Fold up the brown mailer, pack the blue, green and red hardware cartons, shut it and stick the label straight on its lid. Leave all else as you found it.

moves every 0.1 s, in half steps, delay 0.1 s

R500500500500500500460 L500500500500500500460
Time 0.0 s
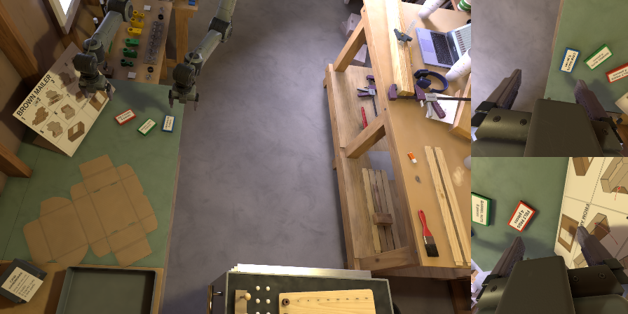C563 R391805461500600500400500503094e408757549 L486792449500600500400500503094e521752531

R516490488494494499460 L509490481492500501460
R543476468486484500460 L522476449482502501460
R570460448478474499500 L536458416472504500500
R589448432472466498460 L544446393462504500460
R597442427470464498460 L551440382455502502460
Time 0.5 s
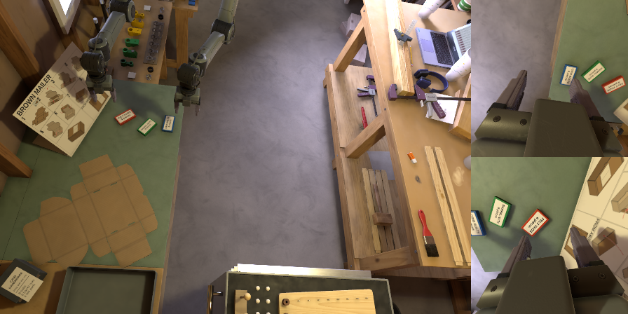C563 R405797450502599485401500484056e412757547 L493783432499598479400500505061e525750526

R602440426468462497460 L552438380455504502460
R602438424468462497460 L551438382464504501460
R604438426468462497500 L551438384476504501464
R604438426472466498500 L553440386490504501500
R603440430482472497500 L550440390502504500500
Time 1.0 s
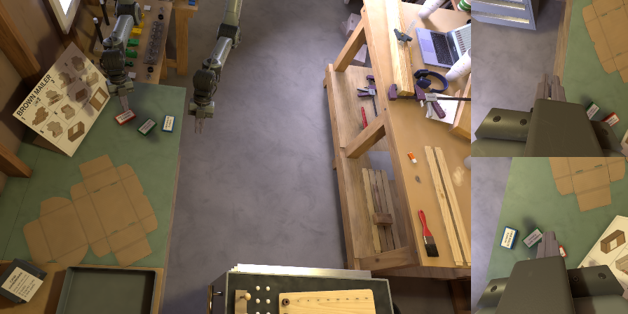C563 R433780429514591460413492452000e420754538 L507767399497589454400501508000e529741510

R601440432494480497500 L550442392508504499500
R601440432503486496500 L549444396508504499500
R600442436507488497500 L541452415508502501500
R600442436508490497500 L529464438506502501500
R598442437508490497500 L517480464
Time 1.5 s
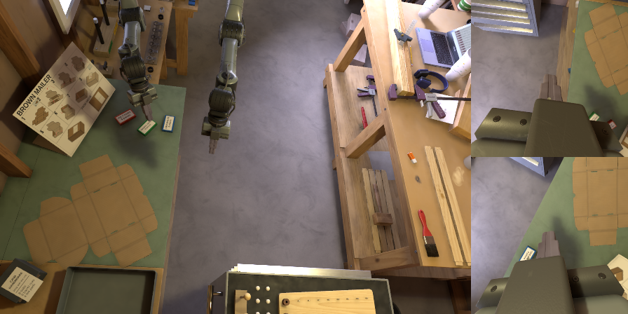C563 R461763410522591464420495440000e430739514 L519753374495592461401500512000e529713485

R596444439508490497500 L508492485
R580454451506492499500
R558464464504494499500
R533480479502496498500
R513492492
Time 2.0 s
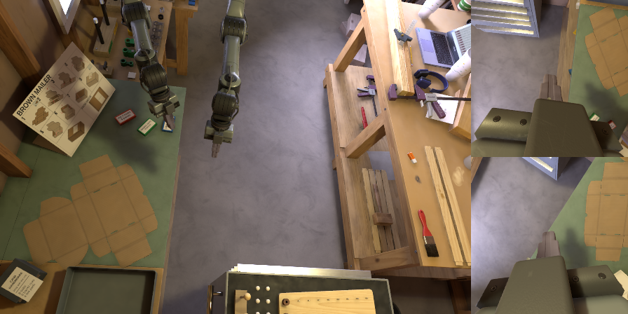C563 R481752398525592471425500434000e438719498 L520752372495592461401500512000e530710484

hold
hold
hold
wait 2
R500500498
Re489494492
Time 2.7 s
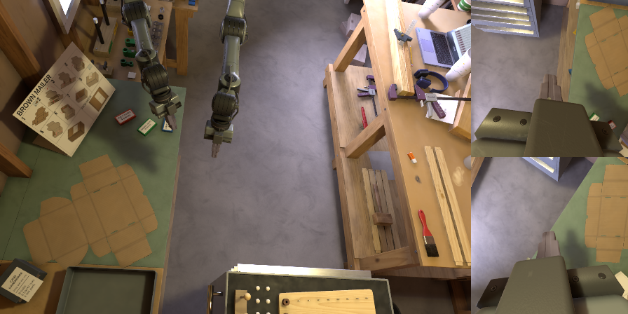C563 R481752397526592471425500434000e439719498 L520752372495592461401500512000e530710484

Re484492488
Re486492488
Re486490488
hold
hold
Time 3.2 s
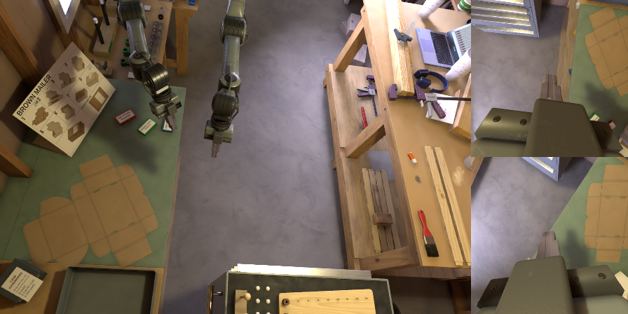C563 R481752397525592470425499434000e435717495 L520752372495592461401500512000e530710484

hold
B500501499
B501504492
B502509479
B503515465
B504521453
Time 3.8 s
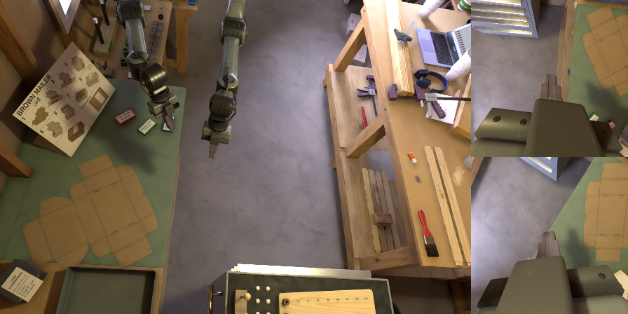C563 R476752396524592469422500437000e434717496 L514752370494592461401500516000e528710479

B505526444
R500500500 B506530436
B507532430
B508533428
B508532428
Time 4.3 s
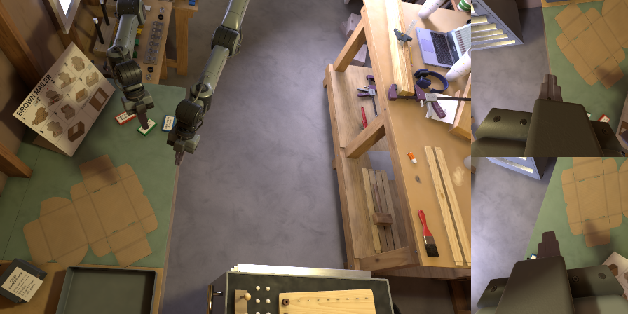C563 R450752396516592464409500457000e433717503 L480752361485592464408500539000e519710463

B507531431
B506528437
B505525445
B504520456
B503515467
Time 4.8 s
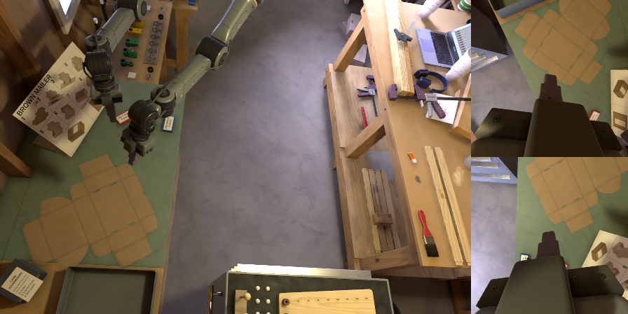C563 R423752401507592461402500481000e433717509 L444752360477592469420500560000e508710451

B502509481
B500503493
hold
hold
hold
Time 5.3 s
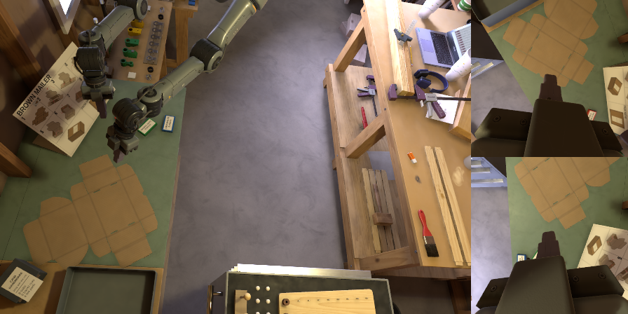C563 R418752404505592461401500485000e433717510 L437752361475592470423500564000e506710449

hold
R500502500 L500504500
R500510500e500508500 L500510500e500508500
R500518500e500518500 L500516500e500518500
R500526502e500528500 L502524500e500528500
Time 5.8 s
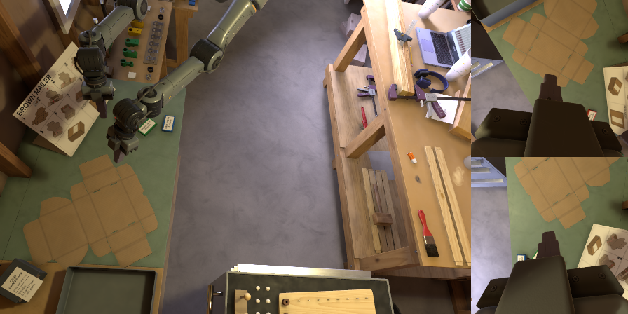C563 R418753403505592461401500485000e433719510 L437753361475592470423500564000e506712449

R500530500e500532500 L500530500e500534500
R500538500e500538500 L500540500e500538500
R500544500e500542500 L500546500e500540500
R500552500e500544502 L500552500e500542500
R500548500e500542502 L500548500e500542500
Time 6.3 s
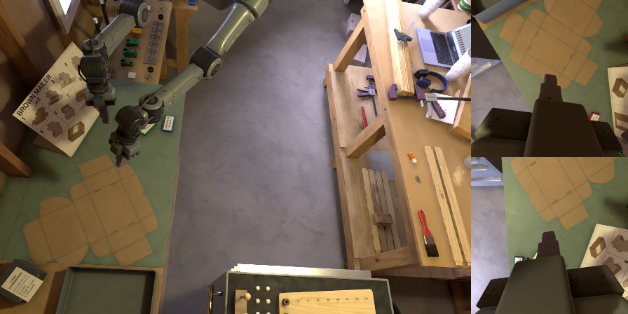C563 R418764404505592461401500485000e433729511 L437764361475592470423500564000e506722449

R500540500e500540500 L500540500e500540500
R500538500e500540500 L500536500e500540500
R500540500e500540500 L500538500e500540500
R500540500e500540500 L500542500e500540500
R500538500e500540500 L500540500e500540500
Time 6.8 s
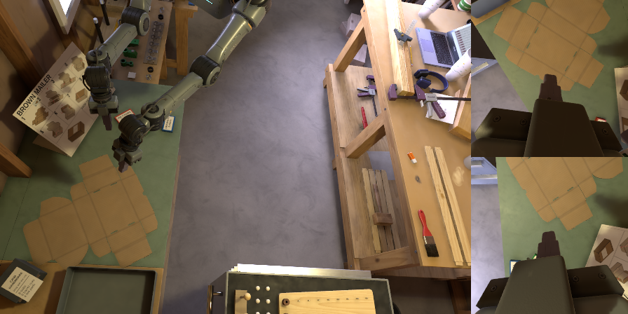C563 R418776404505592461401500485000e433741511 L437776361475592470423500564000e506734449

R500540500e500540500 L500538500e500540500
R500540500e500540500 L500538500e500540500
R500538500e500540500 L500538500e500540500
R500538500e500540500 L500540500e500540500
R500538500e500540500 L500540500e500540500
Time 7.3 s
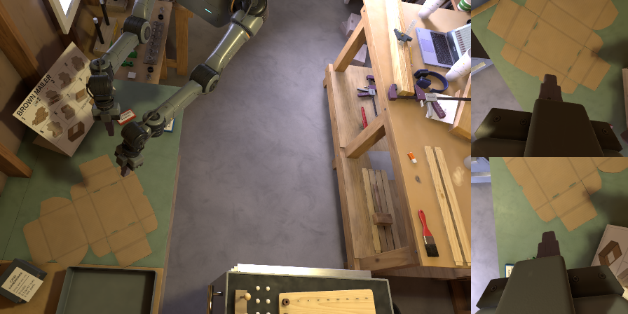C563 R418787404505592461401500485000e433752511 L437787361475592470423500564000e506745449

R500538500e500540500 L500540500e500540500
R500542500e500540500 L500540500e500540500
R500540500e500540500 L500540500e500538500
R500538500e500538500 L500538500e500538500
R500540500e500538500 L500540500e500538500
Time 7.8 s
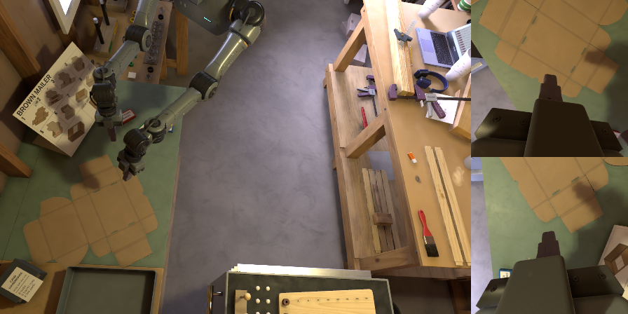C563 R418798404505592461401500485000e433763511 L437798361475592470423500564000e506756449

R500540500e500538500 L500538500e500538500
R500536500e500538500 L500536500e500538500
R500536500e500538500 L500536500e500538500
R500536500e500538500 L500536500e500538500
R500540500e500538500 L500540500e500538500
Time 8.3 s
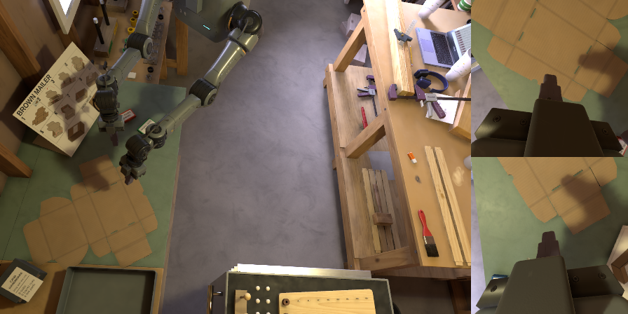C563 R418809404505592461401500485000e433774511 L437809361475592470423500564000e506767449

R500540500e500538500 L500540500e500538500
R500536500e500538500 L500536500e500538500
R500538500e500538500 L500536500e500538500
R500536500e500538500 L500536500e500538500
R500538500e500538500 L500538500e500538500
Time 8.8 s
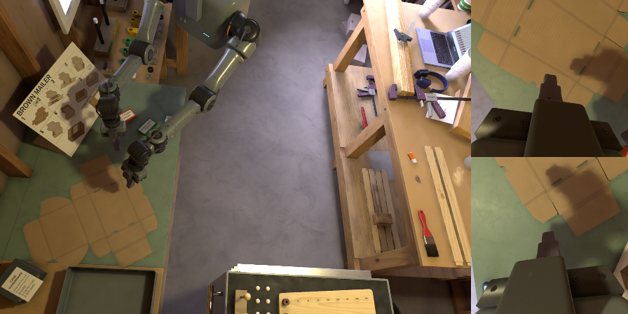C563 R418820404505592461401500485000e433784511 L437819361475592470423500564000e506777449

R500536500e500538500 L500538500e500538500
R500534500e500538498 L500534500e500538500
R500526500e500536498 L500526500e498538500
R500518500e500526498 L500518500e498526500
R500510498e500512500 L500510500e500512500
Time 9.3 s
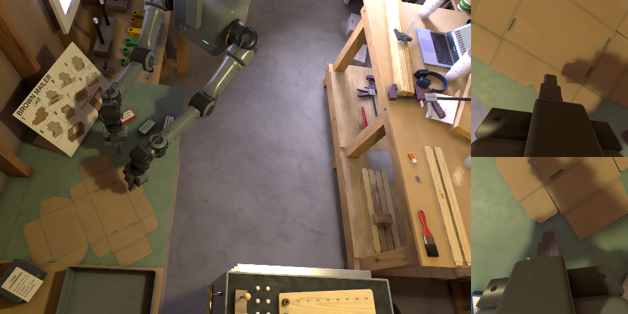C563 R418828404505592461401500486000e433794510 L437828361475592470423500564000e506787449

R500504498
hold
hold
L500530500
L498554500
